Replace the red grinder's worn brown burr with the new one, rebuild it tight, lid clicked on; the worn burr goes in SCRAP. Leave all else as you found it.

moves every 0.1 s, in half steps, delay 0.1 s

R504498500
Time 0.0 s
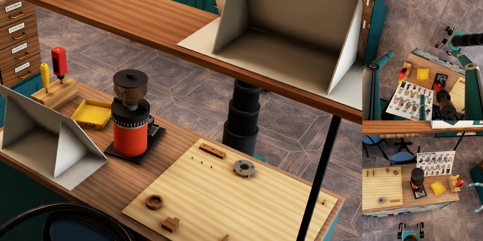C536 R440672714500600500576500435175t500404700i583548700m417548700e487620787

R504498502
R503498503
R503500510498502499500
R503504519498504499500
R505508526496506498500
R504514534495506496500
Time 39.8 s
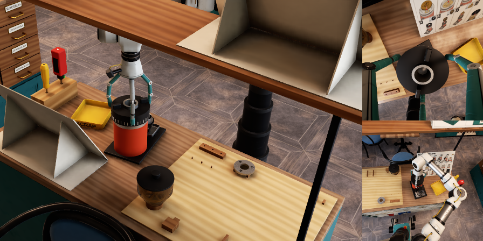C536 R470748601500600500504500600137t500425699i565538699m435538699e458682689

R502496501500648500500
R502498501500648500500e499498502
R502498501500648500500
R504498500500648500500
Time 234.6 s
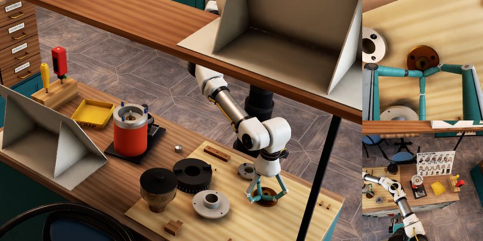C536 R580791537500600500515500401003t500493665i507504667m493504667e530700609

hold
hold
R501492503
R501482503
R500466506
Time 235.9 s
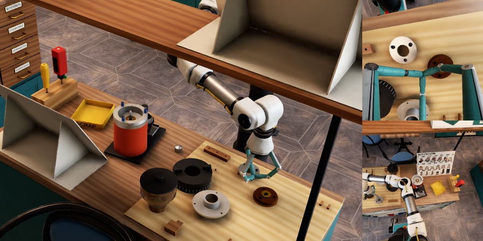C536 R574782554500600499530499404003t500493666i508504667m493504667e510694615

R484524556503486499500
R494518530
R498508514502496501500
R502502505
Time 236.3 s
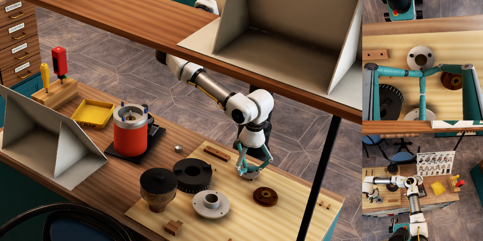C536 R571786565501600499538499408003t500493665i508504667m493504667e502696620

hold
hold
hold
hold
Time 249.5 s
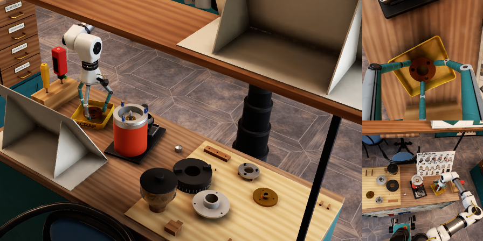C536 R429787649500600500406500466069t500459697i535521697m464521697e461686727

hold
hold
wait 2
R503498499
R503500499
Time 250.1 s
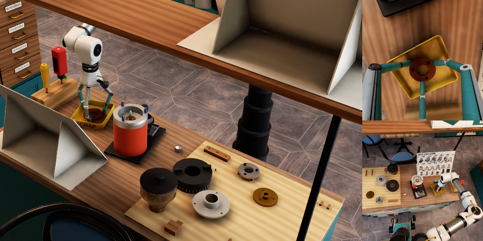C536 R429788649500600500406500466069t500459697i535521697m464521697e461686727

R503504499
R504506502
hold
R504494502
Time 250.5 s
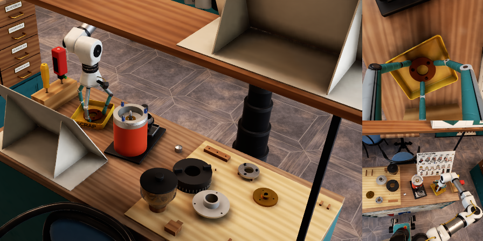C536 R429789649500600500406500467069t500459697i535521697m464521697e461686727

hold
hold
hold
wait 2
R504498502t500505500i492495499m508496499
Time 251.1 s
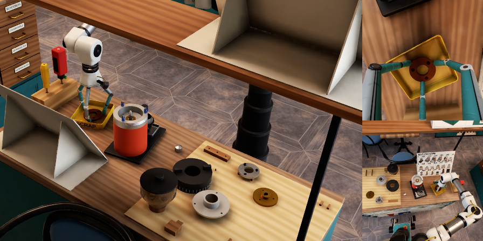C536 R429789649500600500406500466069t500459697i535521697m464521697e461686727

Rt500501500i499499500m501499500
R504496502t500500502i501501502m499500502
Rt500499502i501501502m499501502
Rt500498502i501501502m498501502
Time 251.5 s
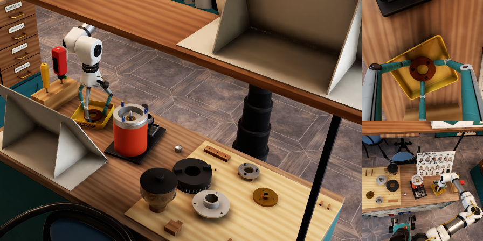C536 R429789649500600500406500466073t500457699i537522699m463521699e461686727

Rt500498501i502501501m498501501
Rt500493500i507504500m493504500
Rt500491500i511506500m489506500
Ri512507500m489507500
Ri509505500m492505500
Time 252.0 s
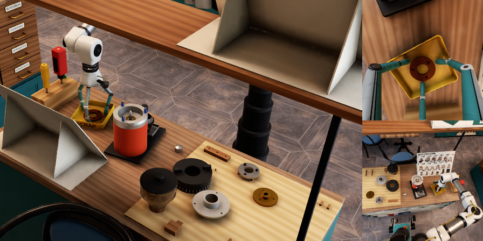C536 R429788649500600500406500466090t500448699i545526700m456525699e461686727

R502500501m493504500
hold
Ri501500500m496503500
R502498501
R502496501i500499500
R502494501m497502501
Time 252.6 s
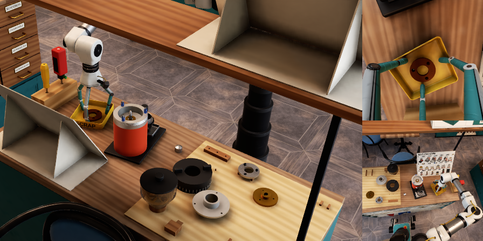C536 R429788649500600500406500467098t500447699i549529699m452528699e461686727

R502488501i499498500
R502474501i498499500m499501500
R504454500i497499500
R508426497m502499500
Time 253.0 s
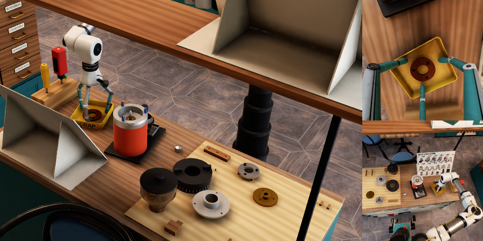C536 R429786649500600500406500467098t500447699i548527699m450529700e461686728

R521402491500504500500m503498500
R543386479500512500500m503498500
R568378465500520500500
R587374455500524500500
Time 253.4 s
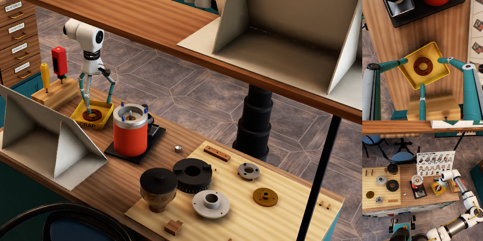C536 R434770646500600499404500471095t500447699i547527699m453527700e462682730

R598374449502528501500
R603374447503528499500
R609380445501530498500e488474461
R618394442501534498500
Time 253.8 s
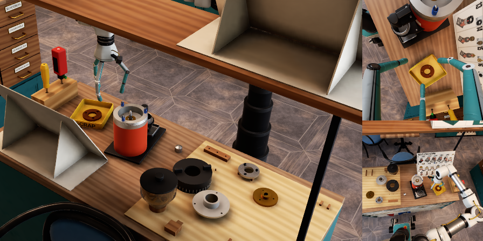C536 R449751638500600500401500486095t500447699i547527699m453527700e461679726

R627416437500536500500
R639444429500540500500
R645468425501542498500
R650484423501542498500e487492398
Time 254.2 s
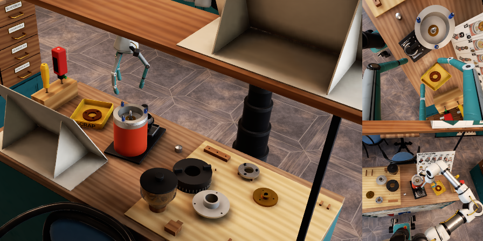C536 R469741627499600500400499506095t500447699i547527699m453527700e458676715

R652492423501544498500e491490389
R652498423500544500500e497490384
R652504423500544500500e503492376
R650512423500542500500
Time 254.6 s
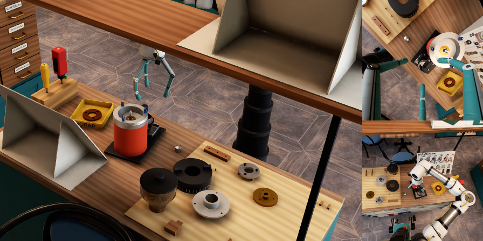C536 R489740616499600500404499526095t500447699i547527699m453527700e457675701

R649524424500542500500
R647538426498542499500
R644550427498542499500
R641558428498540499500
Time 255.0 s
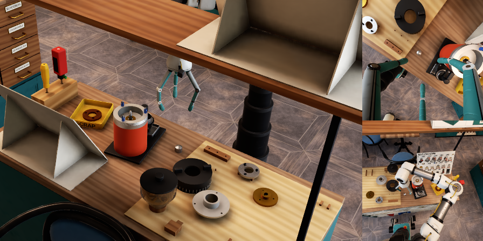C536 R514745603499600500413499550095t500447699i547527699m453527700e461676672

R641562430499540497500e553528368
R641566430498540499500
R641564430498540499500
R641564430498540499500
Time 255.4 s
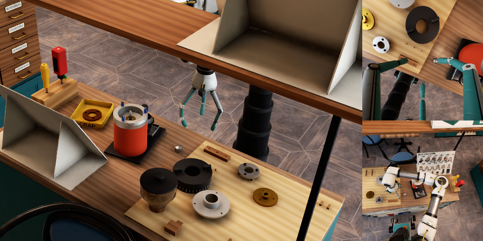C536 R536755591500600501426499567095t500447699i547527699m453527700e471680650

R639564429498540499500
R639564429498540499500
R636564430498538499500
R630560434498536499500
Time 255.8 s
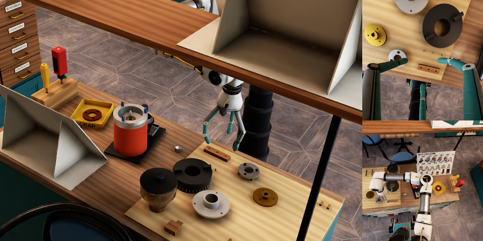C536 R557766580500600501442499581095t500447699i547527699m453527700e486687632

R616554441498532499500
R594542454498526499500
R567530469497520501500
R539516483
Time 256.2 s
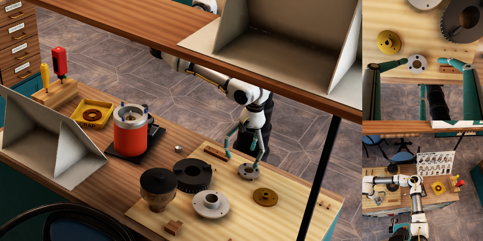C536 R572773572500600501455499590095t500447699i547527699m453527700e499692621

hold
hold
hold
hold
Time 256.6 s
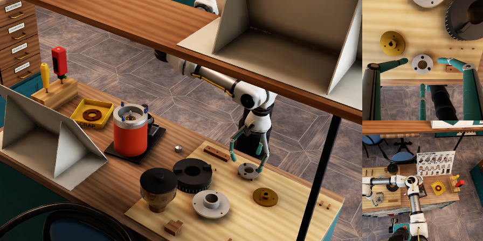C536 R574774571500600500458500591095t500447699i547527699m453527700e501693620

hold
hold
R502500501
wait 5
R503514499
R503528499
R503542499
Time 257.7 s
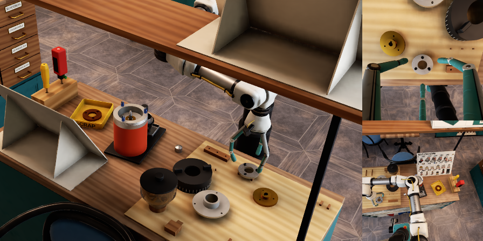C536 R574775571500600500458500591095t500447699i547527699m453527700e501694620

R504546500
R504546502
R504542502
R502530501
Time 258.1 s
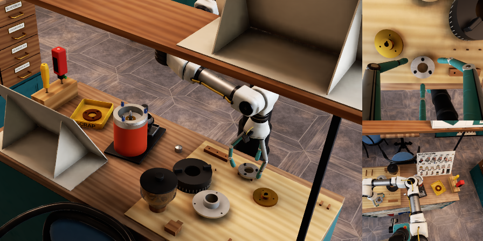C536 R575783571500600500458500591095t500447699i547527699m453527700e502698620

hold
hold
hold
hold
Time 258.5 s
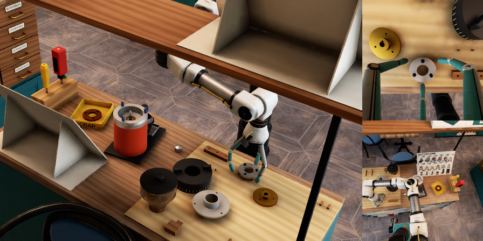C536 R574786571500600500458500591095t500447699i547527699m453527700e502699621

Rt500503500i498499500m502499500
Rt500508500i493496500m507496500
Rt500512495i490494498m510494499
Rt500503499i497498499m503498499
Rt500507501i492495500m508495499
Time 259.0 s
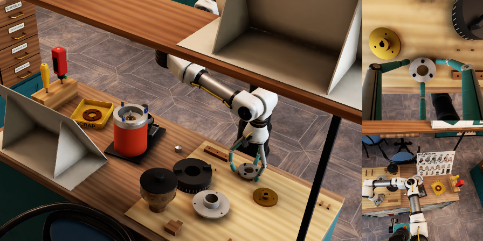C536 R574786571500600500458500591075t500457697i538522698m461522699e502699621

Rt500514496i484491498m516491498
Rt500518494i479488497m520488497
Rt500516494i480488496m520488496
Rt500513497i481489497m519489497
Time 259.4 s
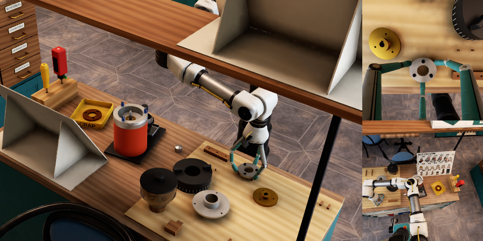C536 R574786571500600500458500591069t500461695i536521699m464521699e502699621

Rt500511498i483489497m517491497
Rt500510498i484490497m516492497
Rt500509498i485491497
Rm515493498
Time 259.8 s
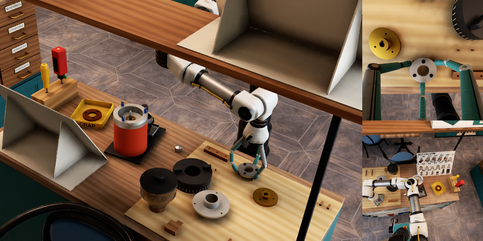C536 R574786571500600500458500591070t500460695i536521699m464521699e502699621

Rt500509499i486492498
Rt500508499m514494498
R503496499
R506478491500502500500
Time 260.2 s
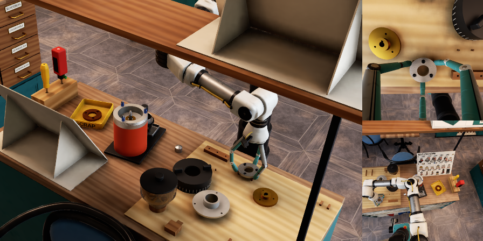C536 R574786571500600500458500591070t500460695i536521699m464522699e502699621

R511462479500506500500m513492498
R523454449500514500500
R533460423500522500500
R541472400500528500500
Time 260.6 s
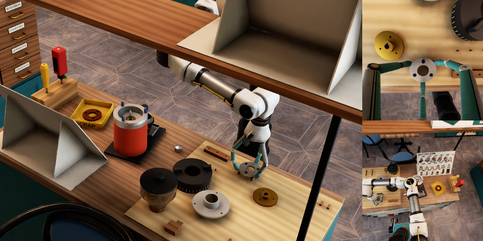C536 R576781566500600500461500592070t500460695i536521699m464521699e506696618

R544482391498532499500
R544492392498532499500
R541498404498530499500
R531508428497522501500
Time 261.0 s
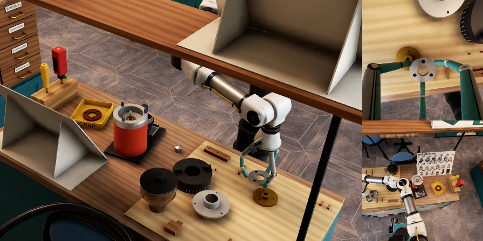C536 R582779550500600501477499597070t500460695i536521699m464521699e521696611

R521514454497514501500i485492497m515494498
hold
R504506491
hold
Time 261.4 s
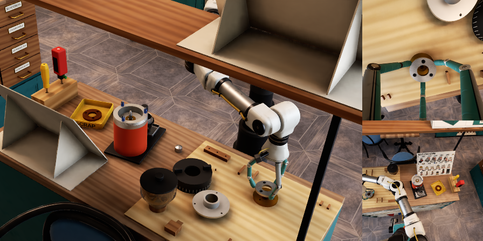C536 R585781542500600500485500599070t500460695i536521699m464522699e527697609

Rm514492497
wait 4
R501496503
hold
hold
hold
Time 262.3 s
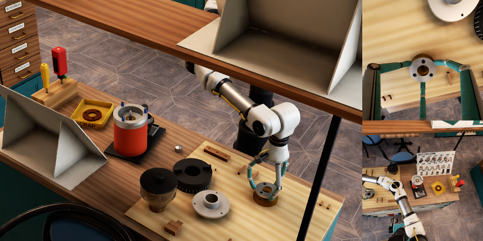C536 R585781542500600500485500599070t500460695i536521699m464522699e527697609

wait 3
R500498500500502500500
R500502500
R500504500m513491497
R502508501
R502510501
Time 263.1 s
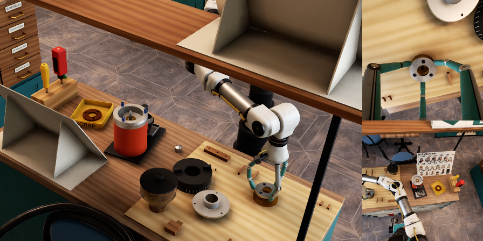C536 R585782542500600500486500599070t500460695i536521699m464521699e527697609

R502512501
R502512501
R501512503
R501512503i486492497m514493497
